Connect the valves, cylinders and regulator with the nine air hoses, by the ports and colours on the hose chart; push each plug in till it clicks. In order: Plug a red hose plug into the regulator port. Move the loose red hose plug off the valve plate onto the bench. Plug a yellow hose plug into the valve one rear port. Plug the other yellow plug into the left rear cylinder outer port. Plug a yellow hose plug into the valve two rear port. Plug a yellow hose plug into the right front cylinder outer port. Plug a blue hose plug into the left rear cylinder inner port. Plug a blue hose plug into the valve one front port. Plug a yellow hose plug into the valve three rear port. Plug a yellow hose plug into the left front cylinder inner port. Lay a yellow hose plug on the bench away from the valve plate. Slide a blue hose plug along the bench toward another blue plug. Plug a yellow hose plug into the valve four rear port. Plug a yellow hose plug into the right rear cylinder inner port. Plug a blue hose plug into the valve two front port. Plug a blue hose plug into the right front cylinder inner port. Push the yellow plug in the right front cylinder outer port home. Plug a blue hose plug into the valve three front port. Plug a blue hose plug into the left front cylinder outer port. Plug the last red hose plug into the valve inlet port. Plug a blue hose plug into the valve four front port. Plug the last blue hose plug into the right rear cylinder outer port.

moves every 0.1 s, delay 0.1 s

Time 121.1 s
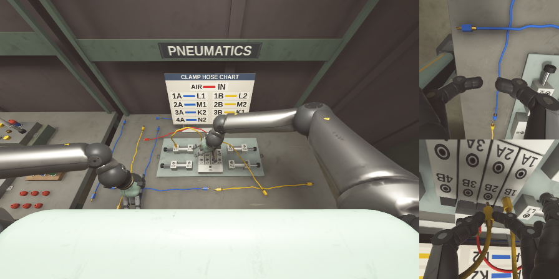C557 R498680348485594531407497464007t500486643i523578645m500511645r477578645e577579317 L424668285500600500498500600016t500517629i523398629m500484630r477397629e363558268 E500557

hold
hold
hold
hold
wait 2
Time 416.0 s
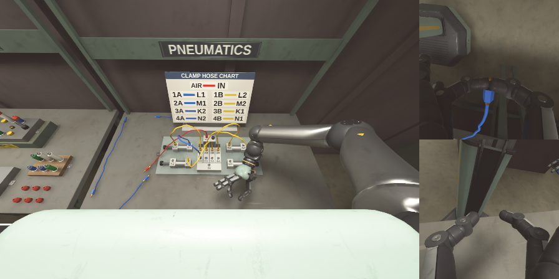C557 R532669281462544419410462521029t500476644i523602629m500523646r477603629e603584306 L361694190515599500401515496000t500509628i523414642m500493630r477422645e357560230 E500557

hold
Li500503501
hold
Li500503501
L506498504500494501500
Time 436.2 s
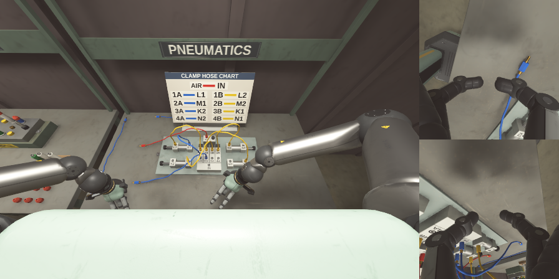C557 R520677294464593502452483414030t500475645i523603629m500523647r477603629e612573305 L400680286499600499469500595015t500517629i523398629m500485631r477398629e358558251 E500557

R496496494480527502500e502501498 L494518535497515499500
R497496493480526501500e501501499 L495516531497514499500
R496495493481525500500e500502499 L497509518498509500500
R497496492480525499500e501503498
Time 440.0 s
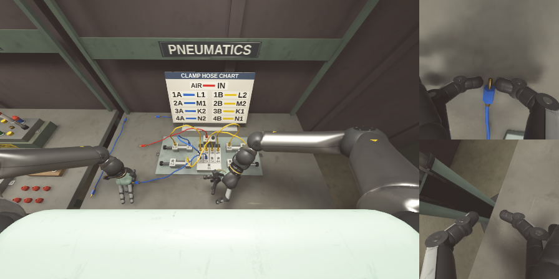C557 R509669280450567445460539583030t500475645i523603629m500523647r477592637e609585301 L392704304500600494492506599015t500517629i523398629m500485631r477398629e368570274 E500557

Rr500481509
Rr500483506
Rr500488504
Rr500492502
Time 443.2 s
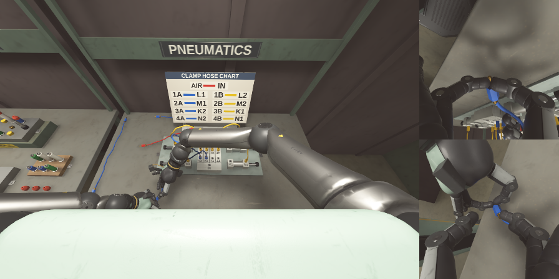C557 R441673287450567444460539583030t500475645i523603629m500523647r477535646e547594310 L437689279531592523441500581000t500511629i523407636m500493631r477403634e361568252 E500557

Lt500495497m500507495
Lt500496498i500499499m500506497r500499499
Li500498498
R500499499
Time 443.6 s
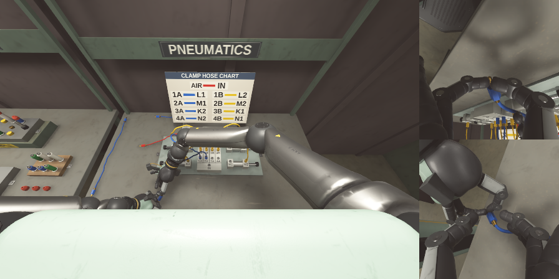C557 R440672287450567445460539583030t500475645i523603629m500523647r477535646e544593310 L438688278532592525440500580000t500511630i523407637m500493631r477404635e360569251 E500557

Lt500496497i500498498r500497498
L501499499
hold
Lt500494496m500507495
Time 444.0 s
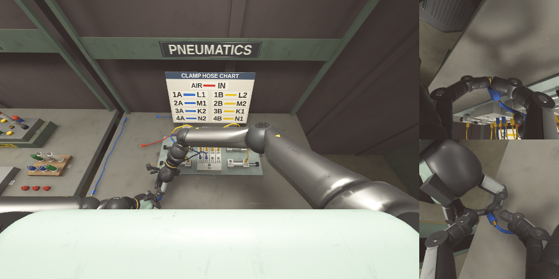C557 R440672287450567445460539583030t500475645i523603629m500523647r477536646e544593310 L438689278532592525440500580001t500512630i523405635m500493632r477402633e361569251 E500557

Li500501501m500508495r500501500
hold
Lt500493495m500510494r500503502
Lt500492495i500502501m500510493r500504503
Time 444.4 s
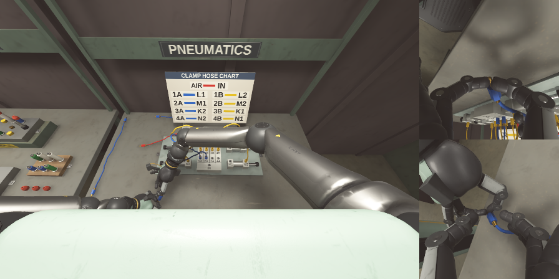C557 R440672287450567445460539583030t500475645i523603629m500523647r477536646e544593310 L438688278532592525440500580001t500512630i523405635m500493631r477403634e360569251 E500557

R501501496500501499500 L502499497505505500500e499502491
R501502492502503498500 L502498494512511501500t500491494i500502501m500512492r500503502
R501502489503504497500 L501498492516514503500
R501502488503505496500 L502497492518514504500i500501501m500513491r500502502
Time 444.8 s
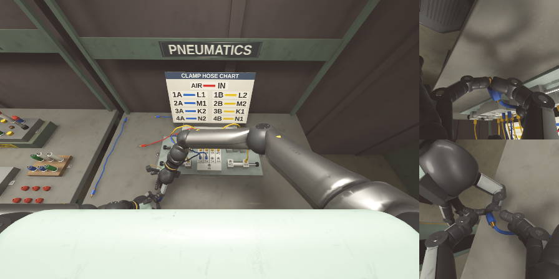C557 R440673285450569448464538585030t500475645i523603629m500523647r477536646e545594310 L438688277533589531448490585000t500511630i523407636m500493631r477407637e360569248 E500557

R501502489502505496500 L502497493518514504500t500490493i500502502m500514491e501510488
R501502489502504497500 L500498494517514504500e501509490
R501501492502503498500 L500498495512509503500i500502502m500515490
L501499498506504502500
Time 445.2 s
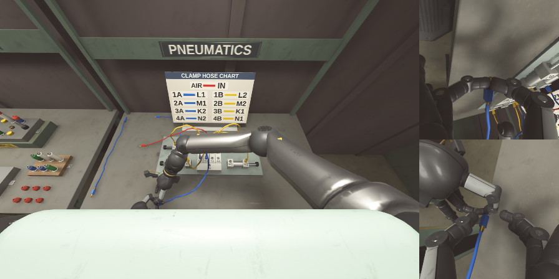C557 R440674281451573453471537588030t500475645i523603629m500523647r477537646e547596309 L438687275535582545468465588000t500510629i523409638m500494631r477408638e361573245 E500557

R501500499 Lt500489493i500502501m500517489
hold
Lt500489492m500518487
Lt500488492i500502501
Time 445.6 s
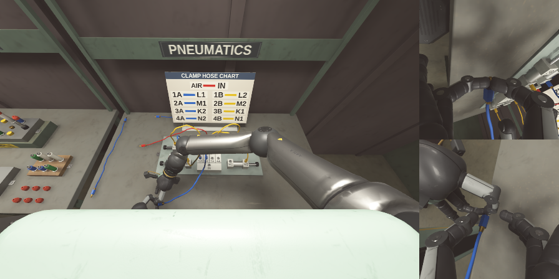C557 R440675281451574454472537589030t500475645i523603629m500523647r477537646e547596309 L438687275535581547470462588000t500510629i523411639m500494631r477409638e361574244 E500557

L501499498m500519486
Lt500487491i500502501m500520485r500501500
R502499499 L502499498
Lt500487490i500502501m500521483r500502501
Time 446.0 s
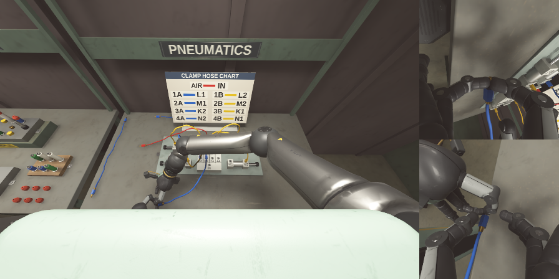C557 R440675281451574454472537589030t500475645i523603629m500523647r477537646e547597309 L438687275535581547470462588000t500510629i523413640m500494631r477410639e361574244 E500557

Lt500486490i500502501m500522483r500505503
hold
Lt500485489i500502501m500523481r500505503
R503504495502505501500
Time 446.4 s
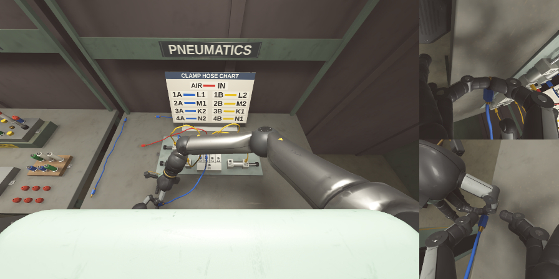C557 R441675281451574454472537589030t500475645i523603629m500523647r477537646e547597309 L438687275535581547470462588000t500510629i523415641m500494631r477414641e361574244 E500557

R508513488505514504500e533529484 Li500502501m500524480r500503501
R513519483506521507500e549543471 Lt500484488i500502501m500525479
R515520481507524508500
R511515485505519506500 L501499499t500483487i500502501m500526478r500501501
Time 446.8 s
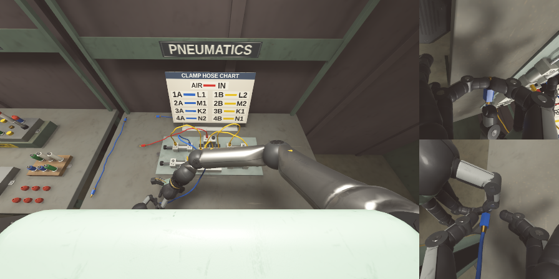C557 R444681276437573471491530595030t500475645i523603629m500523647r477537646e560607302 L438687275535581547470462588000t500510629i523417642m500494631r477418643e361574244 E500557

R506507492502509503500
Li500503502m500527476r500502501
hold
Lt500482486m500528475r500503501
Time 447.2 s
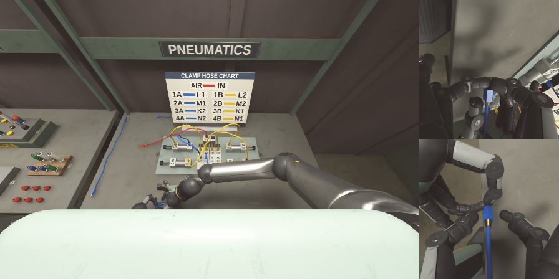C557 R445684274432571482502527596030t500475645i523603629m500523647r477537646e568614295 L437687275535581547470462588000t500510629i523419643m500493631r477419644e361574245 E500557

hold
Lt500482485i500502501m500529474r500502501
R502499499
hold
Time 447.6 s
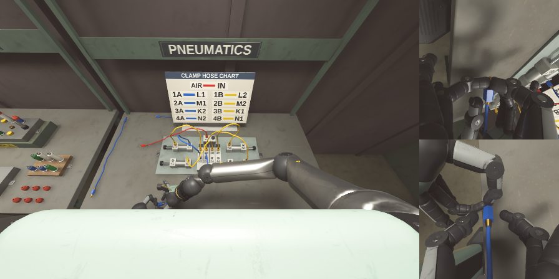C557 R446683274432571482501527596030t500475645i523603629m500523647r477537646e569614295 L438687275535581547470462588000t500510629i523421645m500493631r477421644e361574244 E500557

hold
R501499499
hold
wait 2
R501500499
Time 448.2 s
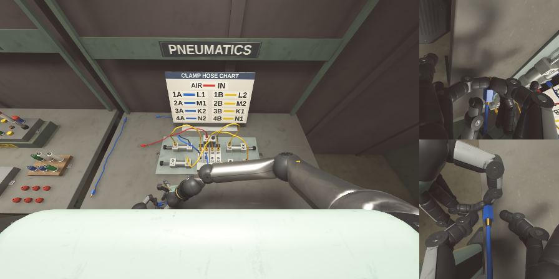C557 R446683274432571481501527596030t500475645i523603629m500523647r477537646e569614295 L438687275535581547470462588000t500510629i523421645m500493631r477422645e361574244 E500557

hold
hold
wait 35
Rt500503500m500498500r500538498
Rt500507500m500494500r500565483
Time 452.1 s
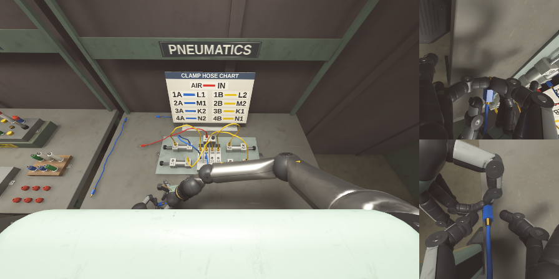C557 R446684274432571481501527596030t500475645i523603629m500523647r477538647e569614295 L438687275535581547470462588000t500510629i523421645m500493631r477422645e361574244 E500557

Rt500510500m500491500
Rt500506500m500490500
Rt500506500m500495500r500510492
Rt500502499
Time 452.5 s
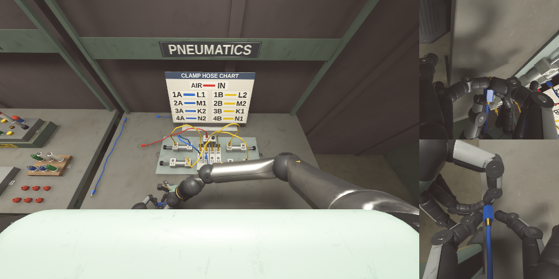C557 R446684274432571481501527596014t500483645i523603629m500514647r477601631e569614295 L438687275535581547470462588000t500510629i523421645m500493631r477422645e361574244 E500557

Rt500512495i500497502m500485493r500499501
Rt500521489i500494505m500470483r500495504
Rt500527486i500494505m500463476r500494505
Rt500526485i500494505m500464475r500494505
Rt500528484i500494505m500462474r500494505
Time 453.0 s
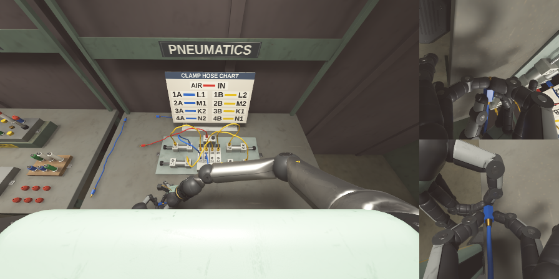C557 R446684274432571481501527596008t500486644i523598633m500512645r477598633e569614295 L438687275535581547470462588000t500510629i523421645m500494631r477422645e361574244 E500557

Rt500527485i500493505r500493505
Rt500528484i500493504m500461473r500493505
Ri500493504r500493504 Lt500487491m500521484
Ri500493504r500493504 Lt500497498m500506497
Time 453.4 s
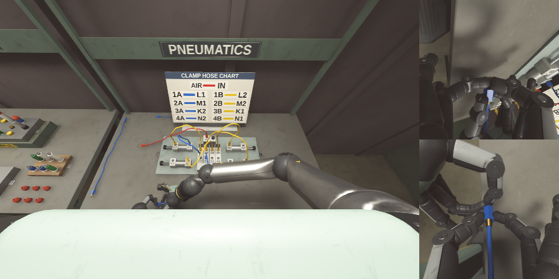C557 R446684274432571481501527596008t500486644i523590639m500511645r477591638e569614295 L438687275535581547470462588000t500510629i523421645m500494631r477422645e361574244 E500557

Ri500493504r500494504 Lt500501500m500500501
Ri500493504r500494503 Lm500499500
Lt500501500
Ri500496502r500498501 Lt500501500m500498500
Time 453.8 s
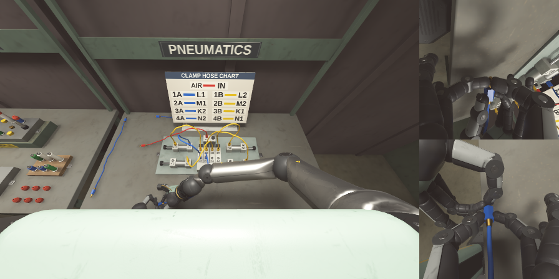C557 R446684274432571482502527596008t500486644i523582643m500512645r477583643e569614295 L438687275535581547470462588000t500511629i523421645m500493632r477422645e361574244 E500557

Rr500497501 Lt500504500m500496500
Lt500509500i500490495m500492500r500490495
Li500485491m500493499r500484491
Lt500504499i500482488r500484490
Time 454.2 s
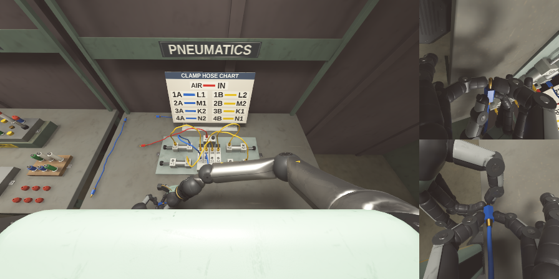C557 R446684274432571482501527596008t500486644i523578645m500512645r477579645e569614295 L438687275535581547470462588007t500514629i523420644m500489631r477420644e361574244 E500557

Lt500500499i500487491r500487491
Lt500499500i500491493r500490493
Li500494495r500493495
Lr500496497
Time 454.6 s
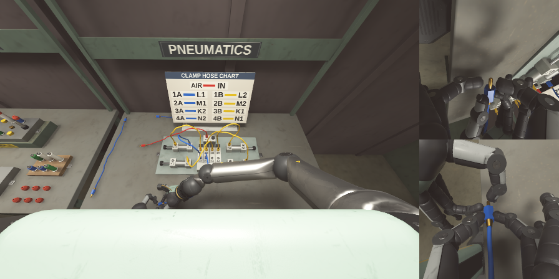C557 R446684274432571482501527596008t500486644i523578645m500512645r477578645e569614295 L438687275535581547470462588016t500518628i523402633m500485631r477402633e361574244 E500557

L498499499t500499500
L490500499499499499500
R503498499501500500500 L481501499498497499500
R507497500502499500500 L472499501495494500500
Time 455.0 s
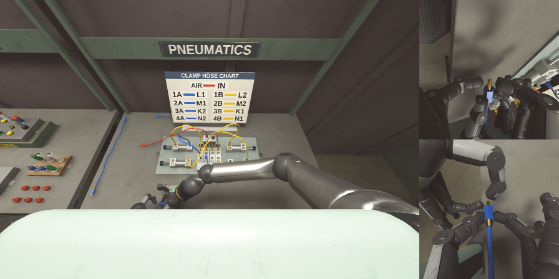C557 R446684274432571482501527596008t500486644i523578645m500512645r477578645e569614295 L436687275535581547469463588015t500517629i523398630m500485631r477398630e360573244 E500557

R514495502505495501500 L464496504491490500500
R523493504512488501500 L457494508487486500500
R531492506518483501500e521480515 L452492510485482500500
R535492507521479501500e522475517 L449491511484480501500
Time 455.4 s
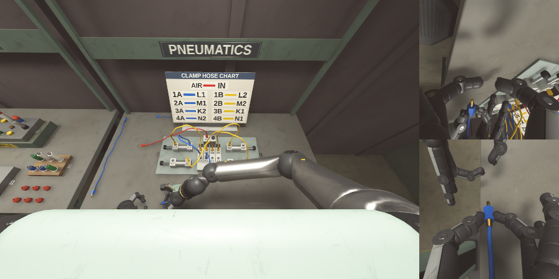C557 R452682275433572482493517598008t500486644i523578645m500512645r477578645e574612297 L421686277530586541456474586015t500517629i523398629m500484631r477398630e358561238 E500557

R535492506522477501500e521475516 L449491511484480501500
R535492506522476501500e521475514 L449490511485480502500
R535492507522476500500e521474513 L448490510485479503500
R535493507522476500500e520474511 L449491510486479504500
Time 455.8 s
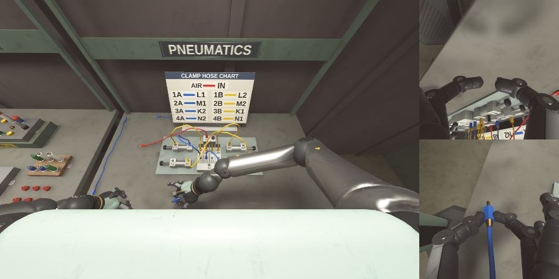C557 R466679279437576485461485591008t500486644i523578645m500512645r477578645e584601304 L398683281519594527432493573015t500517629i523398629m500484631r477398630e357550231 E500557

R535493507521476500500 L450492511487479504500
R535493507521475499500 L450491512488478505500
R535493507520475499500 L450491511488478506500
R536492507520474499500e520472505 L449491511488478507500
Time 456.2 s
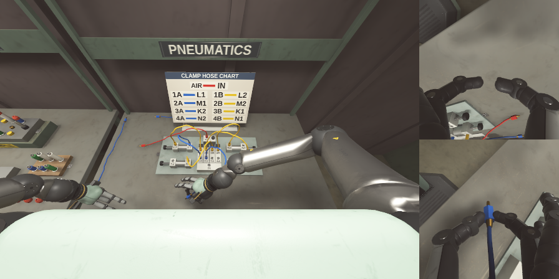C557 R481676282442580488432460562008t500486644i523578645m500512645r477578645e593590307 L375679285509599513412501548015t500517629i523398629m500484631r477398630e357549231 E500557

R535492507519474499500 L456492510490481507500
R534493507519474499500 L477495505495489504500
R535493507519473499500 L493498501
R536492506519473498500e519474498 L501499498
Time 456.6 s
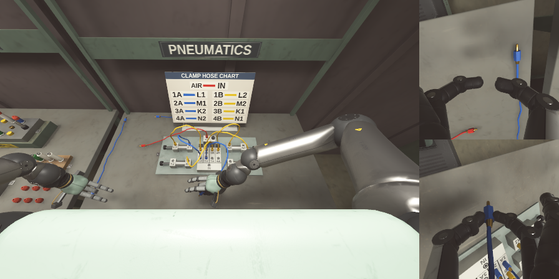C557 R496673286446584491416448518008t500486644i523578645m500512645r477578645e603579307 L357677288500600500403500523015t500517629i523398629m500484631r477398630e357551235 E500557

R536492506518473498500e519474496
R535493507517473498500e520478492
R534493508517473497500m500460472e524487485
R534493508517473497500
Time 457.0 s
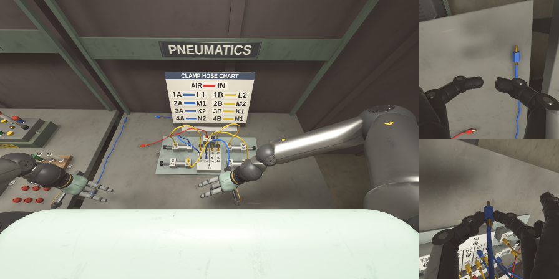C557 R511670290451587493418452469008t500486644i523578645m500512645r477578645e612569305 L357677289499600500403499523015t500517629i523398629m500484631r477398630e357551236 E500557

R533493510517472497500e524489482
R529495515516472497500e517490486
R524496521515471497500
R519498528515471496500
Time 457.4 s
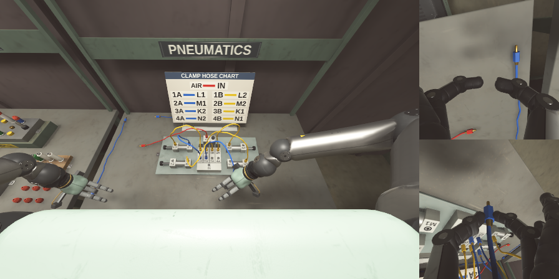C557 R525667295457590497438468428007t500486644i523578645m500512645r477578645e622564297 L357677289499600500403499523015t500517629i523398629m500484631r477398630e356551236 E500557

R516499531515471496500
R514499533514471496500
R515502535513473496500
R513508538510479497500e490493511
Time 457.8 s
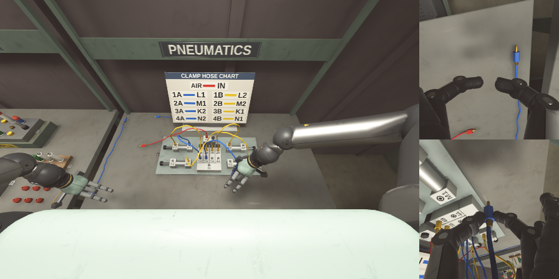C557 R532667308463593499475489404007t500486644i523578645m500512645r477578645e622559299 L357677289499600500403499523015t500517629i523398629m500484631r477398630e357552236 E500557

R509513539507486498500e485498514
R505518539e482505515
R501521535
R495521523
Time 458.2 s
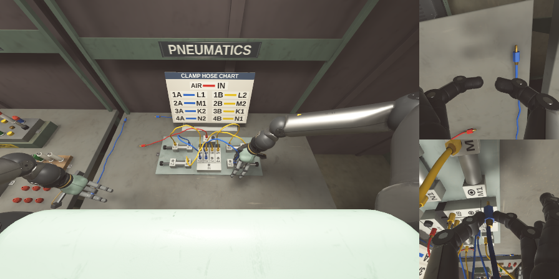C557 R536673326465594501497500400007t500486644i523578645m500512645r477578645e617558304 L357677289499600500403499523015t500517629i523398629m500484631r477398630e356551236 E500557

R492517511
R495509503
R500502500
hold
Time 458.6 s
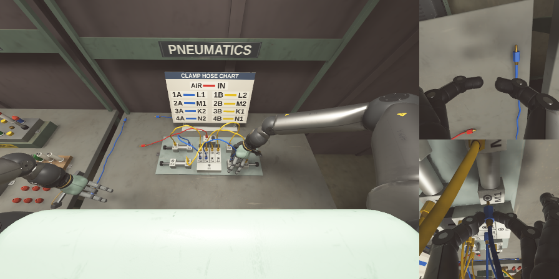C557 R534680332465594501497500400007t500486644i523578645m500512645r477578645e611562307 L357677288499600500403499523015t500517629i523398629m500484631r477398630e357551235 E500557

hold
hold
hold
R499500500 L500499500
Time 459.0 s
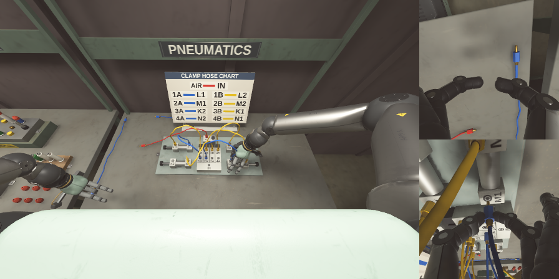C557 R534680333465594501497500400007t500486644i523578645m500512645r477578645e611563307 L357677288499600500403499523015t500517629i523398629m500484631r477398630e356551236 E500557

L500499500
hold
hold
R501502499498500499500
